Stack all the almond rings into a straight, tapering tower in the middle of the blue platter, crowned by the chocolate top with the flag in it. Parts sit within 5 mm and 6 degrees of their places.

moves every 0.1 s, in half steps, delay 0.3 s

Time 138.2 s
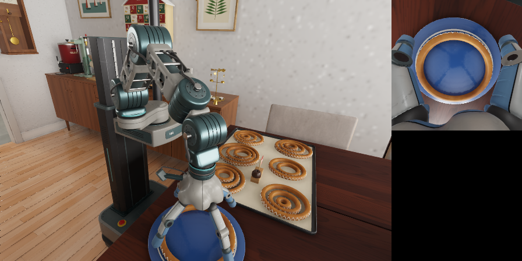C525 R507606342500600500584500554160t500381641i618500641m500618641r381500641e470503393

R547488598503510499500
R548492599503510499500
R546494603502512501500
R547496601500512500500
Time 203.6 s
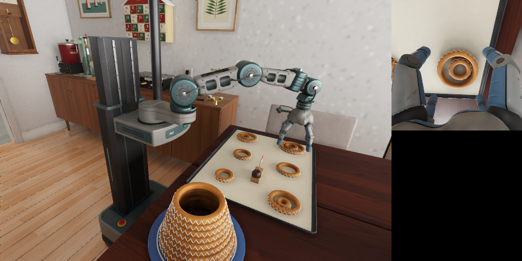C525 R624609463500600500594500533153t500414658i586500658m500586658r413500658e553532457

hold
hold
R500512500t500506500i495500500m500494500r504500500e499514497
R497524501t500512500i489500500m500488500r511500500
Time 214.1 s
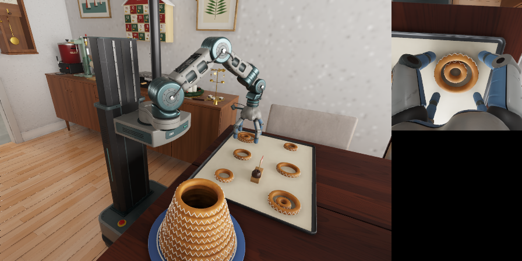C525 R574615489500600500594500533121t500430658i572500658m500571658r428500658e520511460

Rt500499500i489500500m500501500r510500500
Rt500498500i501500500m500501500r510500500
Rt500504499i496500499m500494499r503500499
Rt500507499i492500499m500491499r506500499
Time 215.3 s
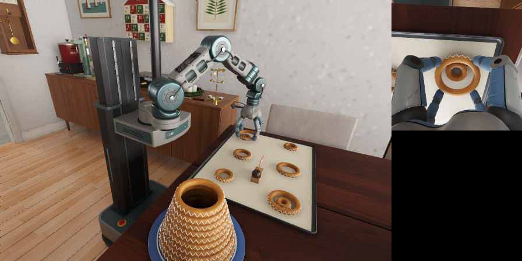C525 R573609487500600500594500533100t500442657i561500657m500561657r440500658e517506457

R457462407
R456466406
R455468403
R455470403
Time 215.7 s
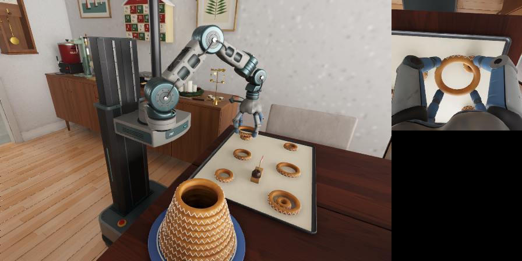C525 R566599472501600500594499533100t500442657i561500657m500561657r440500658e506498447

R455474403
R457474404
R457474404
R456476401
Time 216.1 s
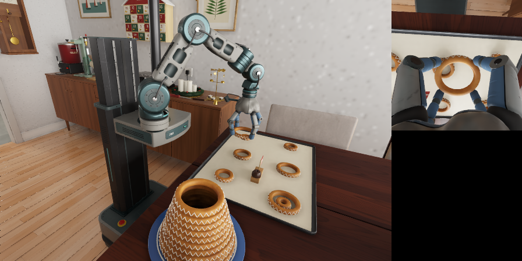C525 R557593451501600500594499533100t500442657i561500657m500561657r440500658e493492436

R456476401
R455478403
R455478403m499493500
R456478401m499493500
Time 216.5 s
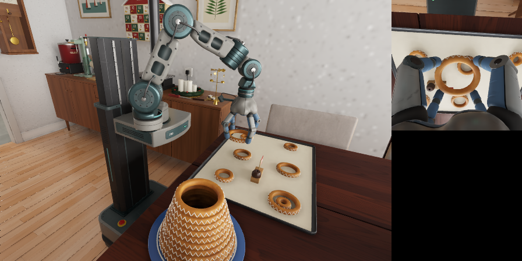C525 R547587430500600500594499533100t500442657i561500657m500561657r440500658e481489429

R456478401m499493500e461502475
R455480403m499492500
R453480402m499492500
R458482402m498493500
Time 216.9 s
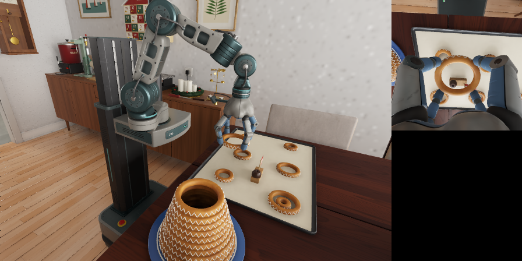C525 R537583409500600500594500534100t500442657i561500657m500561657r440500658e472488423

R456482401m498493500
R453482402m498493500r507500500
R455482403t500504500m498492499
R456484401m498492499
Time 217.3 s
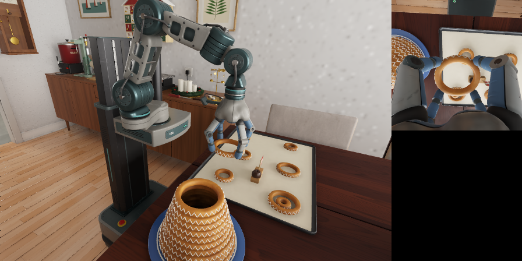C525 R528579388500600501594500534100t500442657i561500657m500561658r440500658e467488417

R456486401i493501500m498492500
R457488404m498493500e494520458
R460490410m498493500
R462496419m498493500
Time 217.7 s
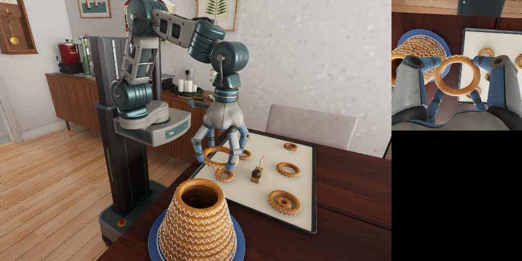C525 R518575366500600501594500533100t500442657i561500657m500561657r441500658e465490410

R468500427m498492500
R474504441m498492500
R478508453m498492500
R488518471m498493500
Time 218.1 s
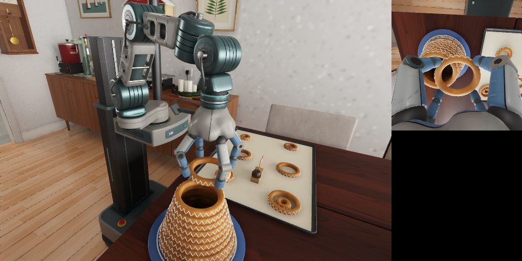C525 R508573346500600501594500533100t500442657i561500658m500561657r441500658e464495401

R495526485m498493500
R499522494m498493500
R500514500m498492499
R501506503m498492499
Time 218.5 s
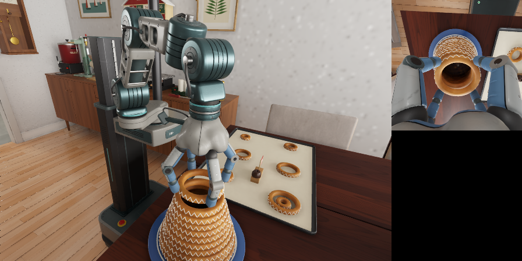C525 R505576339500600501594500533100t500442657i561500658m500561658r441500658e465497397

Rm498492500
Rm498493500
Rm498493500
R500502500t500503500i495500500m498494500r505500500
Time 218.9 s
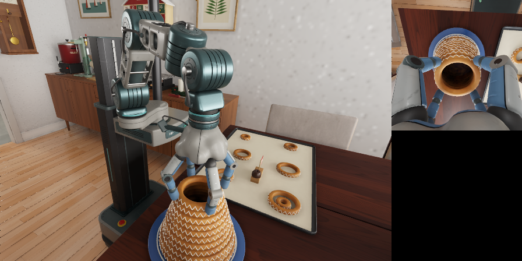C525 R505579339500600500594500533100t500442657i561500658m500561657r441500658e465498396

R500500500t500501500i498500500m499498500r502500500
R500496500t500499500i501500500m500501500r499500500
R500488500t500497500i503500500m500503500r497500500
R502476501t500495500i505500500m500505500r495500500
R511462505t500483500i516500500m500516500r484500500
R524454511500498500500t500484500i513500500m500514500r485500500
R550460522500496500500m500509500
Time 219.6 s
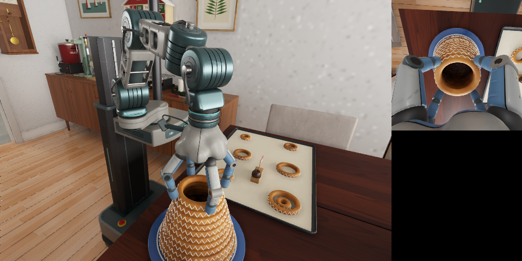C525 R505577339500600500594500533104t500440657i563500658m500563657r439500658e465497397

R576474534500492500500r495500499
R594490543500488500500
R600502547502486501500e556516505
R601512545500486500500i501500500
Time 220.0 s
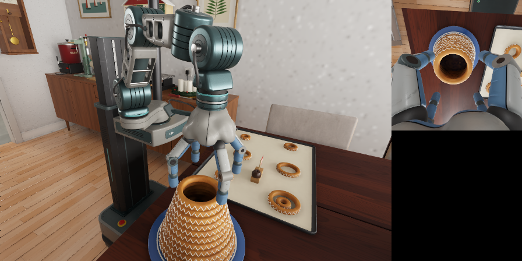C525 R513569342500600500594500535134t500423657i576500658m500577658r424500658e470496399

R601518545500484500500
R601524545500484500500
R601530545500486500500
R597536545501486498500
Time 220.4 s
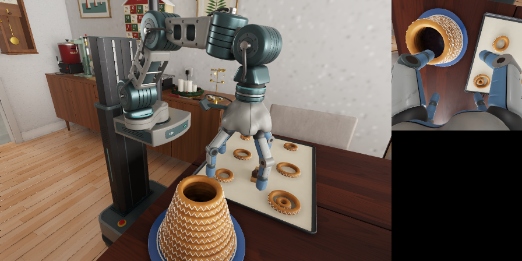C525 R537570353500600500589500546135t500423657i577500658m500577658r423500657e483499401

R595542544499484497500
R590552541498484499500
R584562539500486500500
R572576532500486500500
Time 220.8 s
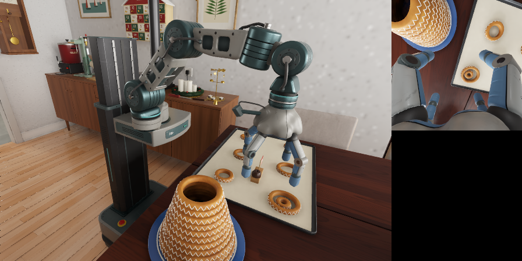C525 R558578363500600500583500556135t500423657i577500658m500577658r423500657e498505402

R555586525499486497500e545550500
R536588518499490497500
R518580509498494499500
R508566503498496499500
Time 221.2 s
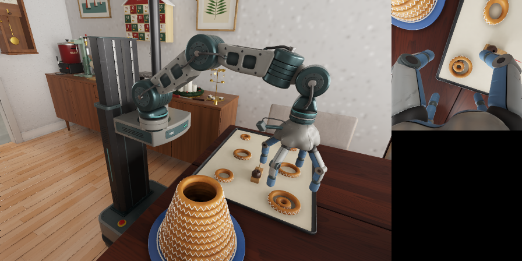C525 R572591369499600501577500563135t500423657i577500658m500577658r423500657e512514403

R503552499
R498536499
R498522499
R500510500
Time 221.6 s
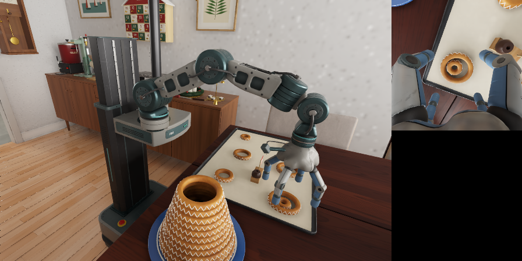C525 R577607371500600500574500567135t500423657i577500658m500577658r423500657e516521403

hold
R500500500
hold
Rt500506500i495500500m500495500r506500500
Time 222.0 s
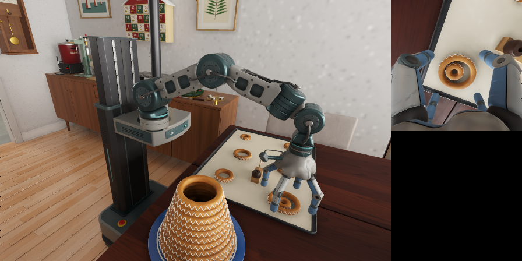C525 R576611371500600500574500567135t500423657i577500658m500577658r423500657e516522402

R502510501t500513500i489500500m500489500r512500500
R501520503t500513500i489500500m500489500r512500500
R501522503t500512500i489500500m500489500r512500500
R502516501t500512500i489500500m500489500r512500500
R500510500t500512500i489500500m500489500r512500500
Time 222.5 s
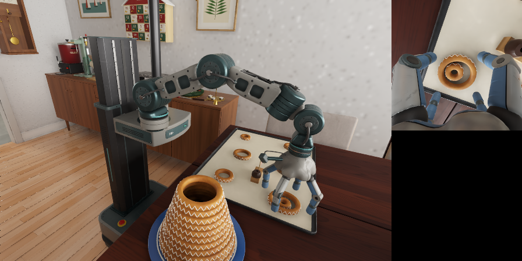C525 R577613371500600500574500567115t500434657i569500658m500568658r432500657e517523402

R500504500t500512500i489500500m500489500r512500500
Rt500497500i488500500m500499500r510500500
Rt500502500i496500500m500495500r503500500
Rt500505499i494500499m500492499r505500499
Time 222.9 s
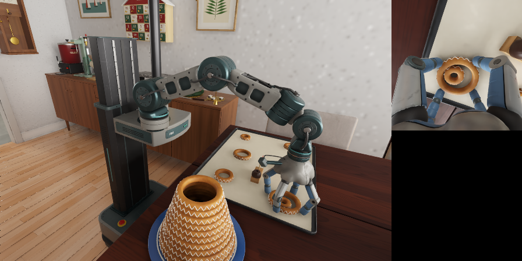C525 R577616371500600500574500567093t500446658i558500658m500559658r445500658e517524402

R500498500i493500499r506500499
R500496500
R500488500
R500476500
R498454499
R497432498
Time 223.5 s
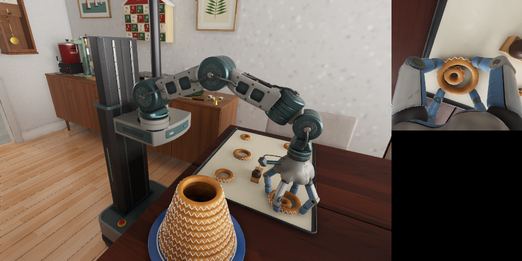C525 R577615372500600500574500567092t500446657i557500658m500558658r445500658e517523402

R487414494
R476406489e468464501
R456408479
R440416471
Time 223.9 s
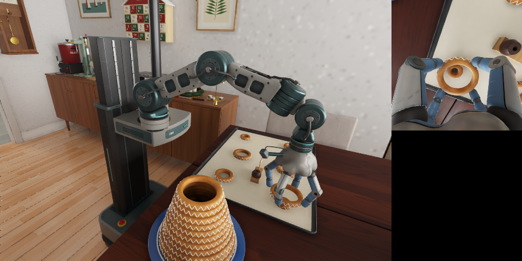C525 R576604371500600500574500567092t500447657i557500658m500558658r445500658e514517403

R427432466
R419444463
R413454459
R411460458
